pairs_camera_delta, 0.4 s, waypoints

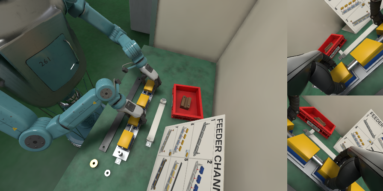R -41 107 620, -3 56 83, 94 31 -17, 45, tips 15 17 125, 22 76 126, 4 76 125. L 35 -57 732, -2 55 83, -93 -31 18, 44, tips 15 -17 124, 21 -76 126, 4 -77 125. Base. Camera 634, 3 -56 -83

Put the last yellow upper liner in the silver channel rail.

R: position x=-25 y=+0 z=-38 rotation rx=+0.3 ry=+0.5 rz=+0.1 grip=+9 thumb thumb_x=+0 thumb_y=-5 thumb_z=+0 index index_x=+0 index_y=+5 index_z=+0 middle middle_x=+0 middle_y=+5 middle_z=+0 | L: position x=-10 y=-33 z=-24 rotation rx=-0.3 ry=-0.2 rz=-0.3 grip=+8 thumb thumb_x=+0 thumb_y=+4 thumb_z=+0 index index_x=+0 index_y=-5 index_z=+0 middle middle_x=+0 middle_y=-4 middle_z=+0 | base forward=+0 left=+0 turn_left=+0.0
